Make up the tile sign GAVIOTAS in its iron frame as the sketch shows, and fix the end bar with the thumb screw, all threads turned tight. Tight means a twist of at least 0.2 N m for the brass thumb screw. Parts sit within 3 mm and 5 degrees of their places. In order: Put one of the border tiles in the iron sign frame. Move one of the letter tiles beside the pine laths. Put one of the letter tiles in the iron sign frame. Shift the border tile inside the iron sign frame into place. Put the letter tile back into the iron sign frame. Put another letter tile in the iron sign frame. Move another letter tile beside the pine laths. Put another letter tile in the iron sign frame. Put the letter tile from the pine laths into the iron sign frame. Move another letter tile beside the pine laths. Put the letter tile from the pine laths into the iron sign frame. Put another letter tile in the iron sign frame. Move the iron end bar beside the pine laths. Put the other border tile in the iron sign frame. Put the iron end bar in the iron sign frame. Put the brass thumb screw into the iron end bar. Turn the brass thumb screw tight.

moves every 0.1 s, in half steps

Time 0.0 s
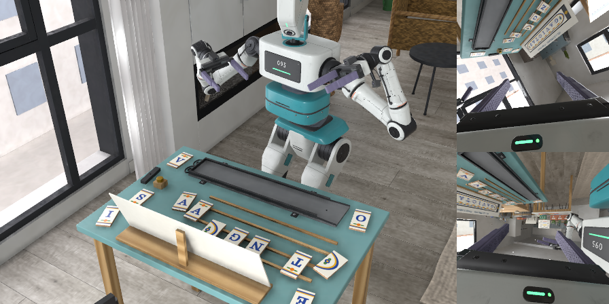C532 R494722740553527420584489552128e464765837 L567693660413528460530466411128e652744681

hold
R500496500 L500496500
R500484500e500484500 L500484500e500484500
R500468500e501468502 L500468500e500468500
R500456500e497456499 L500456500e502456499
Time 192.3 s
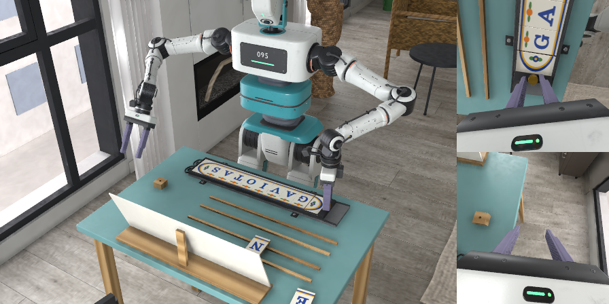C532 R388776694470583453416499554070e414703799 L575787617500600500517500598034e639703653

L500500500500392500500
L500500500500392500500
L500500500500392500500
L500500500500392500500
L498500501500392500500
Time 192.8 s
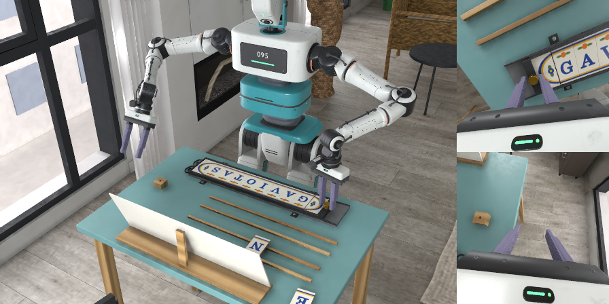C532 R388776694470583453416499554070e414703799 L575787617500600500431500573034e639704653

L498500501500392500500
L501500502500390500500
L500500500500390500500e499496498
L500500500500392500500
L499498498500392500500
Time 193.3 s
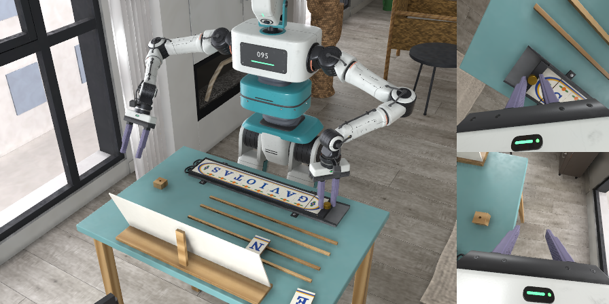C532 R388776694470583453416499554070e414703799 L575786617500600500406500467034e639705653

L501500502500392500500
L500502500500390500500
L500500500500390500500
L500500500500392500500
L500500500500400500466
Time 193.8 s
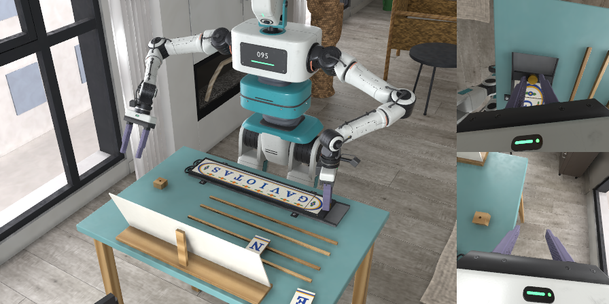C532 R388776694470583453416499554070e414703799 L575787617500600500480500402034e639706654

L500500500500434500500
L500500500498472501500
L500500500498492501500
L500500500500498500500
hold
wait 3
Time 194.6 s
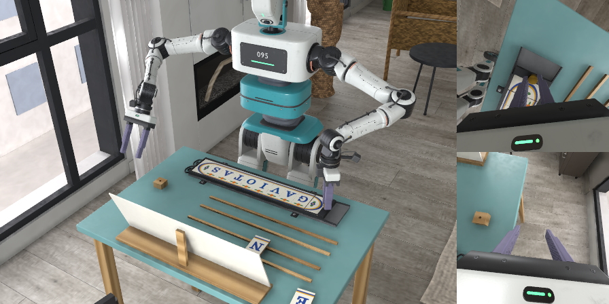C532 R388776694470583453416499554070e414703799 L575787617500600500502500400024e639706654

L500500500500546500500
L500500500500594500500
L502500499500608500500
L502500499500608500500e499490496
L501500497500608500500
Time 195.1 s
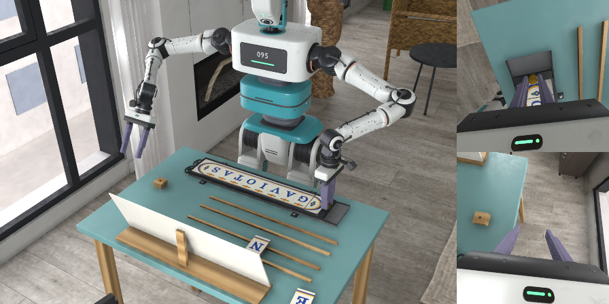C532 R388776694470583453416499554070e414703799 L575787618500600500432500426024e639705654

L499500498500608500500
L499500498500610500500
L499500498500610500500
L499500498500608500500
L499500498500608500500
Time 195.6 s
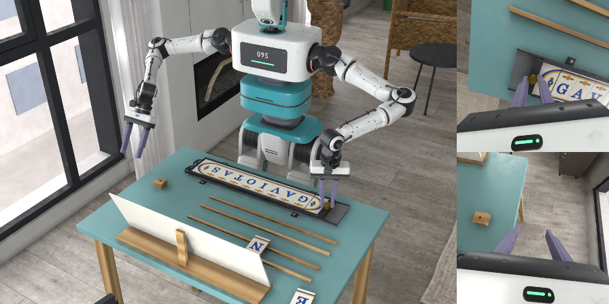C532 R388776694470583453416499554070e414703799 L575787618500600500402500521024e639705653

L499500498500610500500
L499500498500610500500
L497500499500608500500
L497500499500608500500
L497500499500610500500
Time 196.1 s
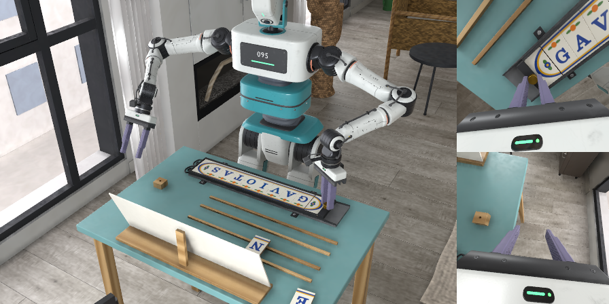C532 R388776694470583453416499554070e414703799 L575787617500600500459500591024e639704653

L497500499500610500500
L497500499500608500500e499492496
L497500499500608500500
L497498499501610502500
L498498501503610501500
